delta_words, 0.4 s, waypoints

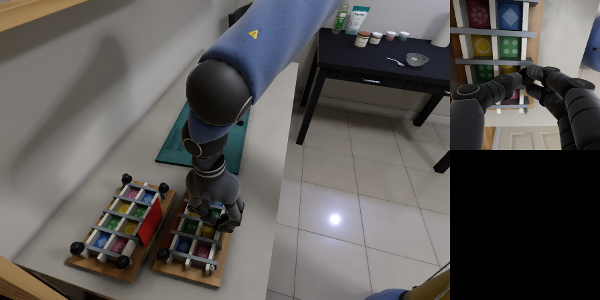R -1 525 296, 9 100 -3, 97 -9 -24, 5, tips 0 -15 176, 15 12 178, -15 12 178. Base. Camera 623, 2 70 71, 100 -3 0

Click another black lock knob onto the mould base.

R left 13 up 2 near 83 tipaway 0 close 5t500508497i500496499m500494498 B500500500
